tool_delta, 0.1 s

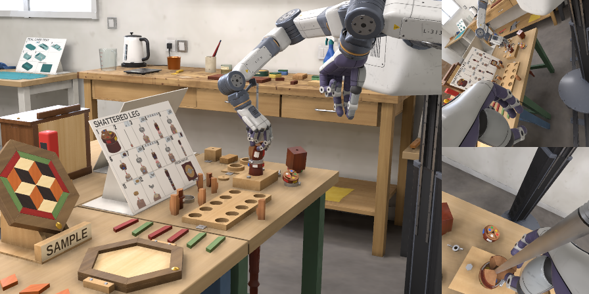R 123 460 1978, -3 96 29, 82 19 -54, 24, tips 14 29 124, 21 77 126, 4 59 125, -10 43 56, -22 42 51. L 258 217 1239, 0 100 0, 18 0 -98, 19, tips 15 -30 125, 24 -64 125, 7 -64 126, -10 -40 66, -21 -39 59. Base. Camera 587, 0 23 97, 100 0 0

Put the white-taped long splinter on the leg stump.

R501500500498499500501t500501500i500500500m501500500r500500500l500500500 Lt500500500i500500500m499500500r500500500l500500499 B500500500
